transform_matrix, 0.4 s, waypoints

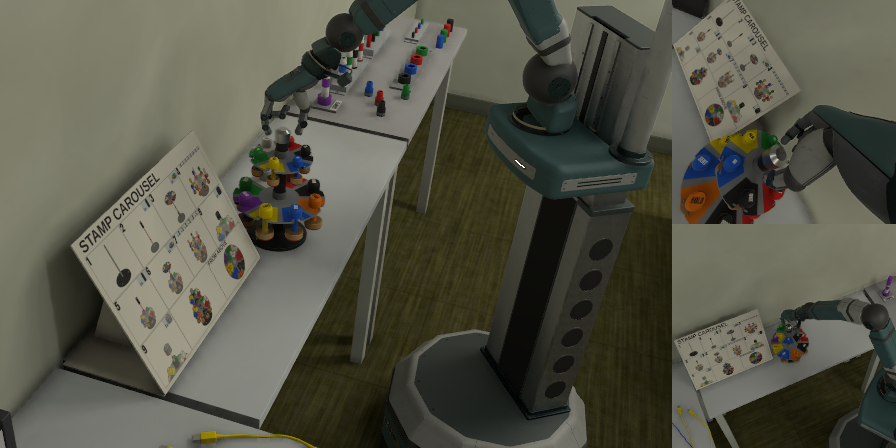R 625 -73 266, 0 0 -100, 99 -15 0, 31, tips 15 15 124, 15 78 125, 7 43 74. Base. Camera 1074 1407 1071, -31 -77 -55, -95 31 9
matrix: 0.155 0.988 -0.001 0.625 0.988 -0.155 0.001 -0.073 0.001 -0.001 -1.000 0.266; gripper: 0.031; thumb: 0.015 0.015 0.124; index: 0.015 0.078 0.125; middle: 0.007 0.043 0.074
base: 0.000 0.000 0.000

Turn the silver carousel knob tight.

matrix: 0.136 0.991 -0.001 0.612 0.991 -0.136 0.000 -0.060 -0.001 -0.001 -1.000 0.267
